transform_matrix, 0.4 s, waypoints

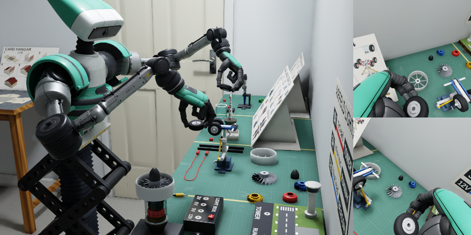R 508 -192 225, -1 18 -98, 97 26 3, 41, tips 15 17 124, 24 74 126, 6 73 125, -10 43 56, -22 42 51. L 544 170 262, -22 -51 -83, -97 1 25, 41, tips 13 -17 125, 23 -73 125, 6 -74 125, -10 -43 56, -22 -42 51. Base. Camera 782 -1389 617, -26 92 -29, 96 26 -2
right matrix: -0.261 0.965 -0.014 0.508 0.949 0.259 0.179 -0.192 0.177 0.033 -0.984 0.225; gripper: 0.041; thumb: 0.015 0.017 0.124; index: 0.024 0.074 0.126; middle: 0.006 0.073 0.125; ring: -0.010 0.043 0.056; little: -0.022 0.042 0.051
left matrix: 0.121 -0.969 -0.217 0.544 -0.862 0.006 -0.508 0.170 0.493 0.248 -0.834 0.262; gripper: 0.041; thumb: 0.013 -0.017 0.125; index: 0.023 -0.073 0.125; middle: 0.006 -0.074 0.125; ring: -0.010 -0.043 0.056; little: -0.022 -0.042 0.051
base: 0.000 0.000 0.000

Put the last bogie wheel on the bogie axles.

right matrix: -0.263 0.965 -0.004 0.522 0.931 0.255 0.260 -0.178 0.251 0.065 -0.966 0.208; gripper: 0.026; thumb: 0.016 0.028 0.123; index: 0.023 0.068 0.125; middle: 0.006 0.068 0.124
left matrix: 0.314 -0.920 -0.234 0.571 -0.710 -0.064 -0.701 0.150 0.630 0.387 -0.674 0.256; gripper: 0.026; thumb: 0.015 -0.032 0.123; index: 0.023 -0.067 0.124; middle: 0.006 -0.066 0.123; little: -0.021 -0.042 0.051
